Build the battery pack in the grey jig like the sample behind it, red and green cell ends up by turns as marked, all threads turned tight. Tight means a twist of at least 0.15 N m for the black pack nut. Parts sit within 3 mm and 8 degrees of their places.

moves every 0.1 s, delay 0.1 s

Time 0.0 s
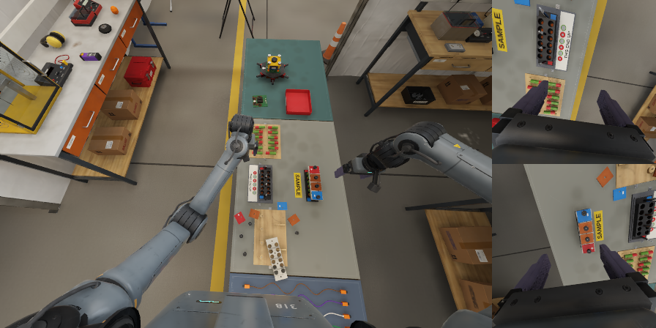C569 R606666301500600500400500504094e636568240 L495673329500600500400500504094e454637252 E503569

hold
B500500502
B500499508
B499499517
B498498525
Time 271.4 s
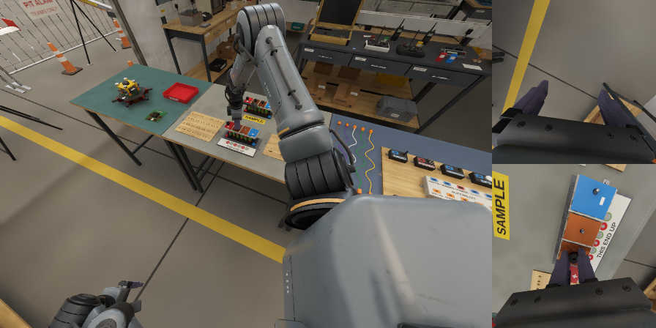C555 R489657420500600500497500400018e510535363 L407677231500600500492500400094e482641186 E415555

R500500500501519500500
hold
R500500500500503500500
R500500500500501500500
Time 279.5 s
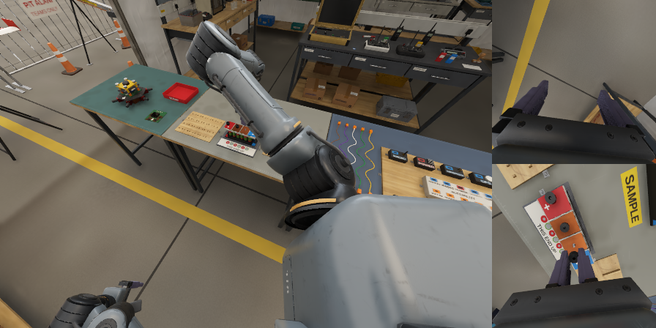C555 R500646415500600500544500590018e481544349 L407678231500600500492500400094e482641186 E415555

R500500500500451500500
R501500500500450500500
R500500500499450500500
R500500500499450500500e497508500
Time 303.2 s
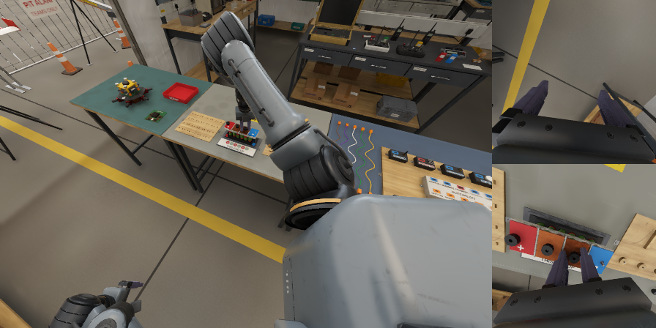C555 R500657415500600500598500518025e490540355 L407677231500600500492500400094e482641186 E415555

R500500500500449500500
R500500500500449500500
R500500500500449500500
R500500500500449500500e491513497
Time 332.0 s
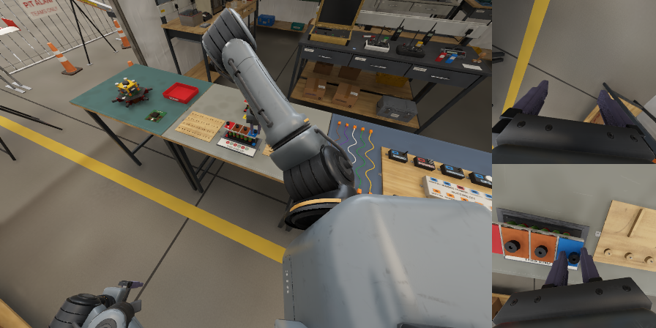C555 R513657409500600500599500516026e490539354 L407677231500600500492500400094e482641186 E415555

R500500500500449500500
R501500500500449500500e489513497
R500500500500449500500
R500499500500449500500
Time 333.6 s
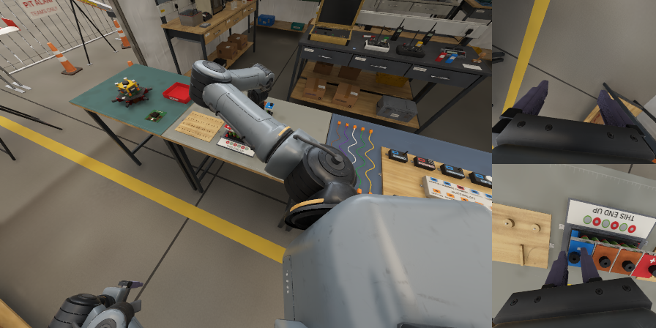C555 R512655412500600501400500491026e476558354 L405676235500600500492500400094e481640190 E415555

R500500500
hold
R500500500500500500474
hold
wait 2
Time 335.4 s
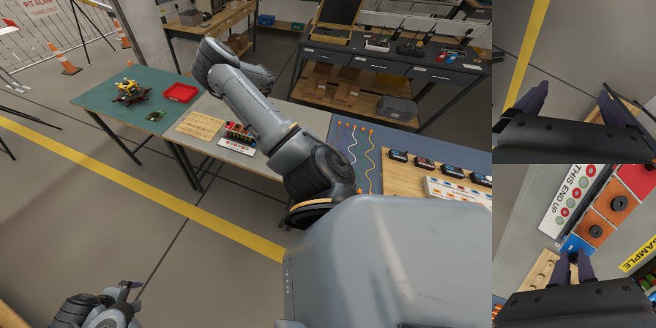C555 R512655412500600500480500598018e483545356 L405676235500600500492500400094e481640190 E415555

R500500500500552500500
R500500500501552501500
R500500500501551501500
R500500500500551500500e516484503
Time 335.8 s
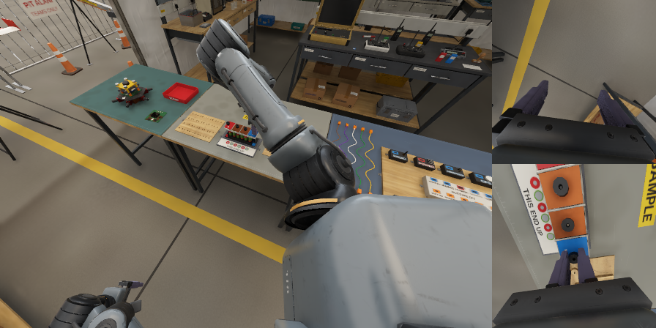C555 R513657409500600500555500583018e490539354 L407677231500600500492500400094e482641186 E415555

R500500500500551500500
R500500500500551500500
R500500500500551500500
R500500500500551500500
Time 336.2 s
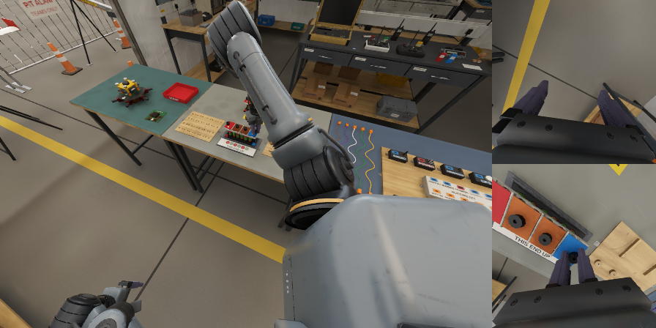C555 R513657409500600500596500529018e496534356 L407677231500600500492500400094e482641186 E415555

R500500500501552500500e520488504
R500500500501552500500
R499500500500551501500
R499500500500551501500
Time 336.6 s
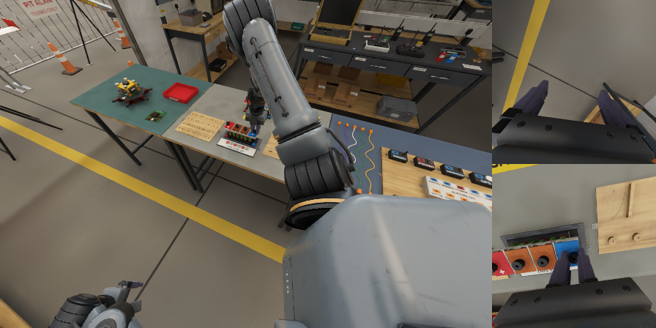C555 R513657409501600501583500445018e506529358 L407677231500600500492500400094e482641186 E415555

R499500500500551501500
R499500500500551501500
R499500500500551501500e515496502
R499500500501552501500e507498501
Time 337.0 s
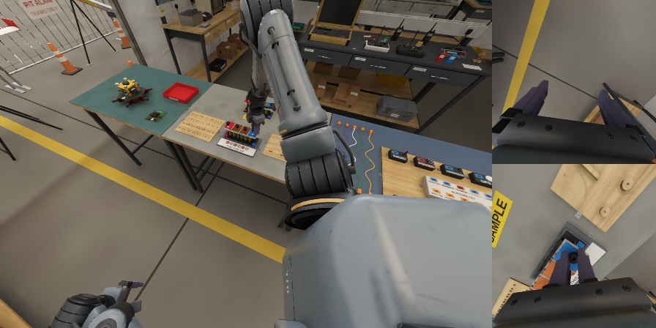C555 R513657409501600500520500402018e513527359 L407677231500600500492500400094e482641187 E415555

R499500500501552500500e504499501
R499500500500551500500e502499500
R499500500500540501500e501500500
R499500500500519501500
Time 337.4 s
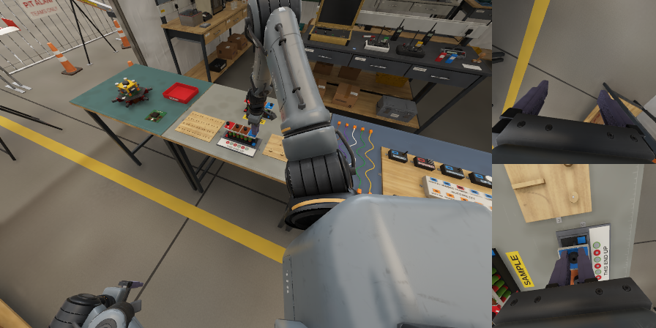C555 R513657409501600500447500415018e514526359 L407678231500600500492500400094e482641186 E415555

hold
hold
R499500500500500500510
R499500500500500500508
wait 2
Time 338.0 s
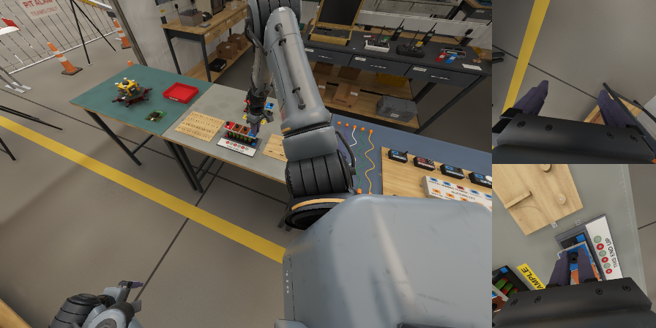C555 R513657409500600500439500421018e515526359 L407677231500600500492500400094e482641186 E415555

hold
hold
R501500500500496500500
R501500500500478500500
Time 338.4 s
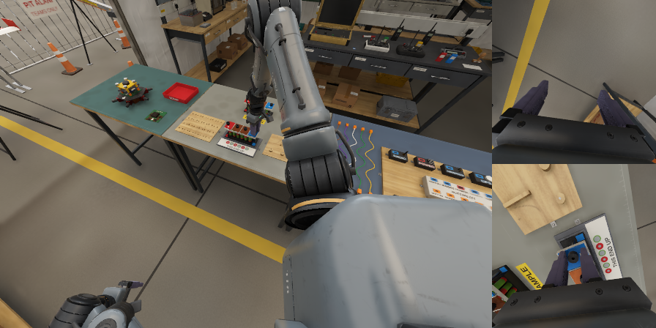C555 R513657409500600500440500420026e514526359 L407677231500600500492500400094e482641186 E415555

R501500500500459500500
R500500500500450500500
R500500500500449500500
R500500500500449500500
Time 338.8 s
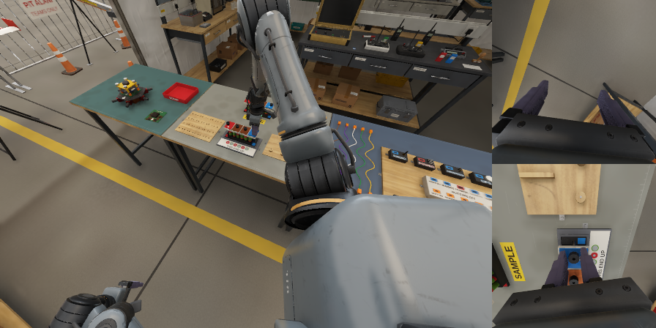C555 R513657409500600500497500400026e506529358 L407677231500600500492500400094e482641186 E415555

R500500500500449500500
R500500501500449500500
R500500500500449500500
R500500500500449500500
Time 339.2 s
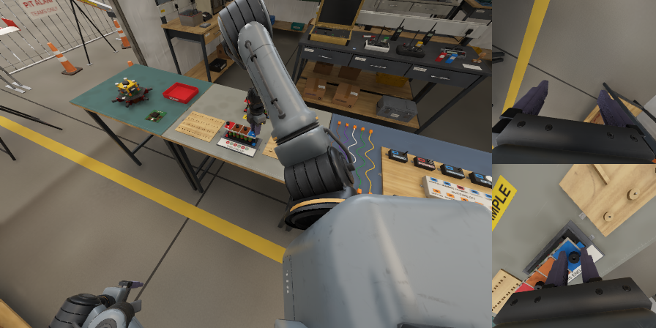C555 R513657409500600500568500427026e498533356 L407677231500600500492500400094e482641186 E415555

R500500500500448500500
R501500500500448500500e486511497
R500500500500449500500
R500500500500449500500
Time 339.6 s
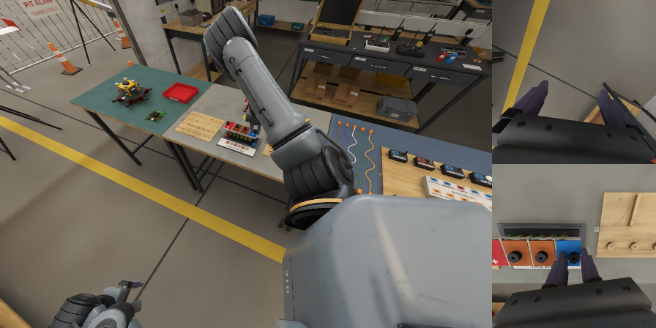C555 R513657409500600500600500497026e491539355 L407677231500600500492500400094e482641186 E415555

R500500500500449500500
R500500500500449500500
R500500500500449500500
R500500500500449500500
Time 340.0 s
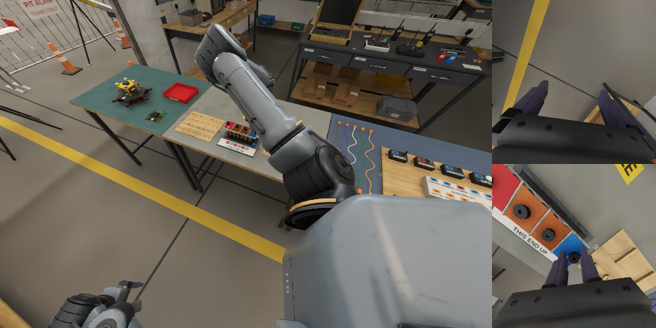C555 R513657409500600500573500568026e484546353 L407677231500600500492500400094e482641186 E415555

R500500500500449500500e492514498
R500500500500449500500
R500500500500448500500
R500500500500448500500
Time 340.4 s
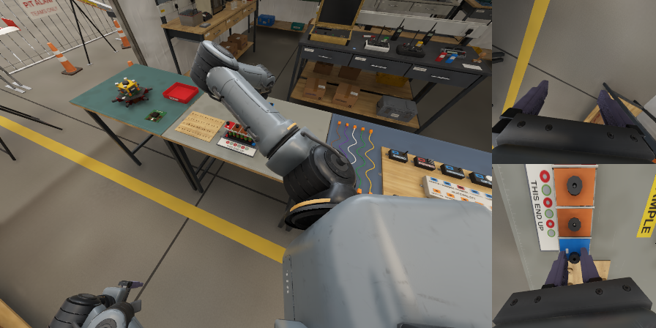C555 R512655412500600501504499600026e479552355 L406676235500600500492500400094e481640190 E415555

R500500500500449500500
R501500500500449500500
R500500500500449500500e498508500
R500501500500449499500e500500500
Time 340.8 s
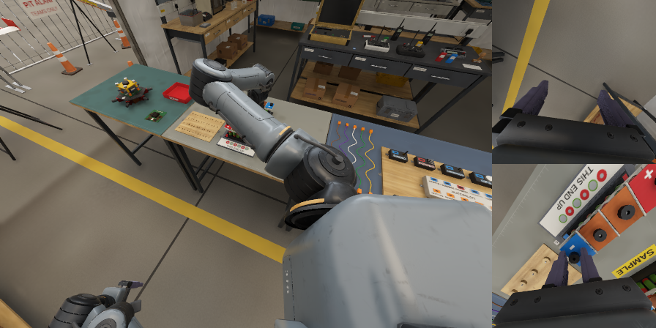C555 R512655412500600501432499573026e476558354 L405676235500600500492500400094e481640190 E415555

R500500501500449499500e502496501
R500500500499448500500e500500500
R500500500499452500500e499504500
R500500500500471500500
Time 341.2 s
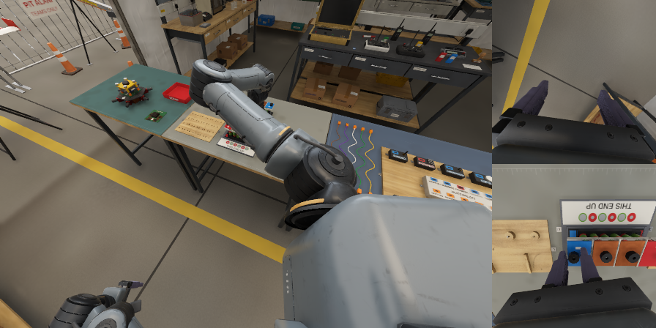C555 R513657409500600500400500504026e478560351 L407677231500600500492500400094e482641186 E415555

R500500500500490500500
R500500500500498500500
R500500500500500500474
hold
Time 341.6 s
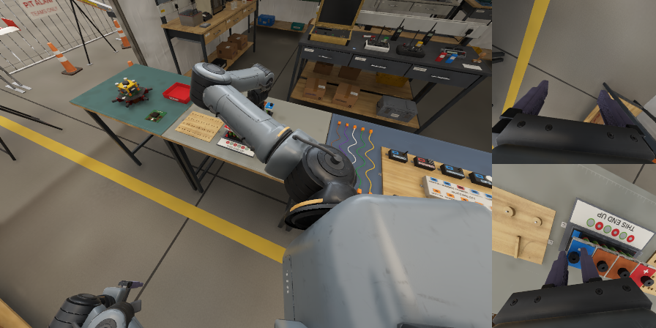C555 R513657409500600500401500487026e477560351 L407677231500600500492500400094e482641186 E415555

hold
hold
hold
hold
R500500500500504500500
